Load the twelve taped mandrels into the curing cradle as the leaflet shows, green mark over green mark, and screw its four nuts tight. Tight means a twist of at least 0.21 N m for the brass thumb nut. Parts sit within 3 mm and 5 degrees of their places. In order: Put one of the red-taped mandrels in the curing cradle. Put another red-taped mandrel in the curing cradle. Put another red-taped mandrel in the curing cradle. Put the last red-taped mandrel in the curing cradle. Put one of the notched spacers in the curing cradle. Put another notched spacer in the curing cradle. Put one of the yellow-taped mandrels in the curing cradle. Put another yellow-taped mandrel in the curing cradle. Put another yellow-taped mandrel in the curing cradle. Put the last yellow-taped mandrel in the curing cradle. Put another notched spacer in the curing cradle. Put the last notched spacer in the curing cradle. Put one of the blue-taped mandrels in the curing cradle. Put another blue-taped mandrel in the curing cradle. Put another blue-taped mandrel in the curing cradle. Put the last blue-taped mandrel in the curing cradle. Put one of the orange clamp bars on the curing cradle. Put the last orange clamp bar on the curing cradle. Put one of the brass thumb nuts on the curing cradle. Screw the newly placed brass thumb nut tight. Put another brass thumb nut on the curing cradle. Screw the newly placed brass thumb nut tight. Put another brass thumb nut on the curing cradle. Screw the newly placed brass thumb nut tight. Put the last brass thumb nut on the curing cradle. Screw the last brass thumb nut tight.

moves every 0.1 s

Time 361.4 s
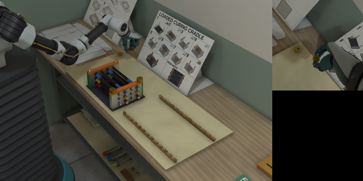C536 R488762703501600501556499583023t515529624i524567625m506566625r490541557l478541552e415727632

R489454476500489500500
R485461467499489501500r499501499
R481472458499488501500
R479483453499488501500
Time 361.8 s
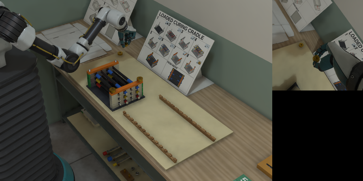C536 R482748689501600500542499591023t515529624i524567625m506566625r490542556l478541551e417732623

R478493451500488501500
R478498452500489501500
R479502455499491501500
R482503463499493501500
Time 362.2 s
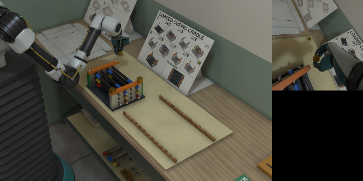C536 R474748670501600500529500596023t515529624i524567625m506566625r489542556l478541551e419740602

R487505473500495501500
R491506482500497501500
R495504491
R497501497500499500500
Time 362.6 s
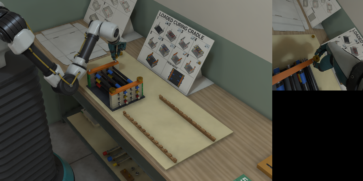C536 R471750663500600500525500597023t515529624i524567625m506566625r489542556l478541551e420741590

hold
hold
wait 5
R500499500
R501501499499501500500t500512497m501495498r500501500
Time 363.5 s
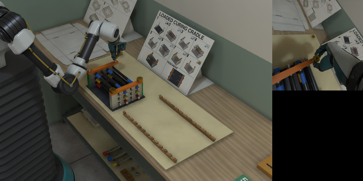C536 R472750663500600500524500597023t515529624i524567625m506566625r489542556l478541551e420741589

R501502499
R500503500
R499504500
R498505500
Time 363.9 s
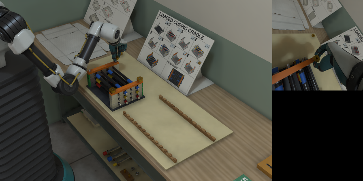C536 R472752663500600499525501597023t515529624i524567625m507566625r490543556l478541551e420741589

R498504500
R499503500
R499502500
hold
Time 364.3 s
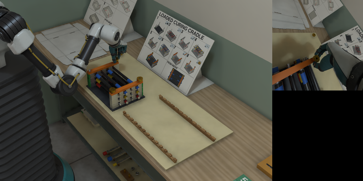C536 R472754663500600499525500597023t515528624i524567625m507566624r490543556l478541551e419742589

hold
R500499500500508500500
R499498500500517500500
R499498500500530500500
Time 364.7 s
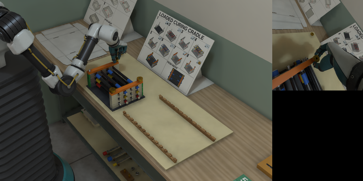C536 R472754663500600500536500593023t515528624i524567625m507566624r490543556l478541551e416743590

R499498500500539500500
R499498500500545499500
R499498500499543499500t502513497
R499498501499528499500
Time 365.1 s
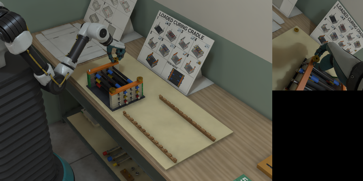C536 R472754663500600500581500559023t514528624i524566625m507566624r490543556l478541551e402747604

hold
R500498500
R500498500500500500500t503514496
hold
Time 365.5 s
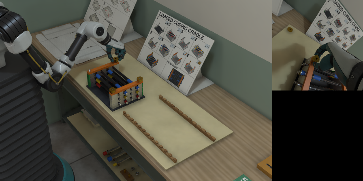C536 R472754663500600500586500550023t515528624i524566625m507566624r490543556l478541551e400747607

hold
Rt502511497i499496499m500497499
Rt501504500i500499500m500499500
Rt500499500i500501500m500501500
Rt500497500i500503500m500503500
R499499500t500496500i500505500m500505500
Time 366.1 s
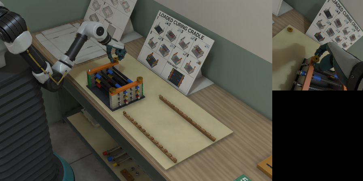C536 R472754663500600500586500550027t515525625i524568625m507567624r490543556l478541551e400747607

Ri500503500m500503500
Rt500497500m500502500
Ri500501500m500501500r500500503l500499504
R500498500m499502501r500499504l500499503
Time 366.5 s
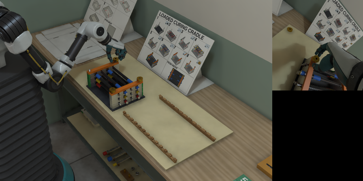C536 R472754663500600500586500550034t515522624i524571625m507571624r490543558l478541553e400747607

R510497496r500498507l501497504
R517496495500499500500l501499504
R505497511r500500503l501499504
R485498529r500500502
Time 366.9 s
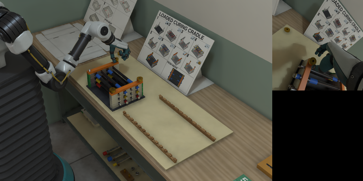C536 R476754664500600499586501551041t509516624i524572625m506572625r490541564l479539558e404746606

R472498533500499500500t503504500
R470498522t508510500l500500501
R480499498500499500500t503504499r500499501
R492499477t500501500
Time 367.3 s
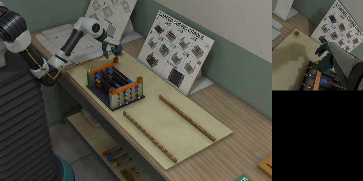C536 R466754670500600499585500552034t516523624i524572625m506572625r490540565l478539559e393746616

R508498462t499499500
R520498460500499500500r500500501
R526499467
R525500480
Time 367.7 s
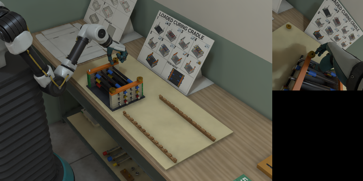C536 R475754656500600500585500553036t515522624i524573625m506572625r490540566l478539559e404748598

R515498504500499500500i499498500
R505498523
R489498537
R478499540
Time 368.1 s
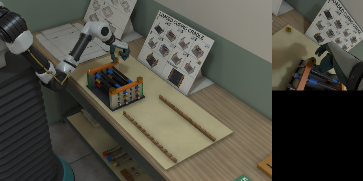C536 R477754663500600499584501554037t512520624i524572625m506572625r490540566l478539559e405746605

R470498532501499500500
R472498519t508509500
R482499495500499499500t503503500
R494499477t501501500
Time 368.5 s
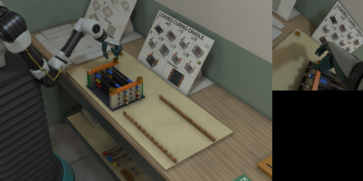C536 R466754669500600500583500556035t516522624i524572625m506572625r490540566l478539559e394747615

R509499463500499500500
R520499461t499500500
R527499468
R526499481499499500500
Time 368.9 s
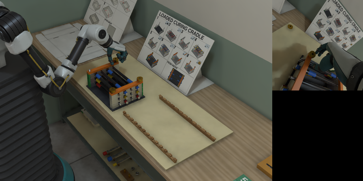C536 R475754656500600500583500556036t515522624i524573625m506572625r490540566l478539559e404748597

R516498504
R504498523500499500500
R488498537
R476498540
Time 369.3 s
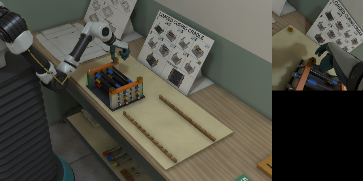C536 R475754665500600499582501557041t507516624i524572625m506572625r490540566l478539559e406746604

R469498531500499500500t504501500
R471498517t509509500
R482499495500499500500t503503500
R495499477t500501500
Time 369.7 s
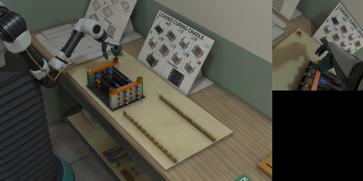C536 R466754669500600499581500559035t516522624i524572625m506572625r490540566l478539559e394747614

R511498464
R522499462500499500500
R528500468
R526499482
